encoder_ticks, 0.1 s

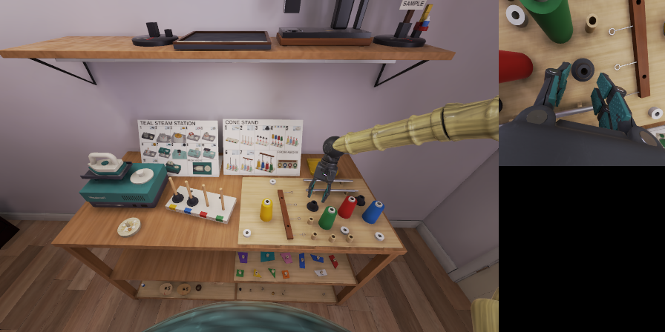R joints 117 36 32 98 -52 -56 57, 716 -265 79, -23 11 -97, 41 91 0, 48. Torso joints 706. Base. Camera 134 4 743, 75 5 -66, 6 -100 0
3383,2461,2417,3160,1455,1406,2694,48,706,0,0,2048

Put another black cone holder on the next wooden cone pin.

3371,2456,2414,3155,1454,1418,2692,49,706,0,0,2048
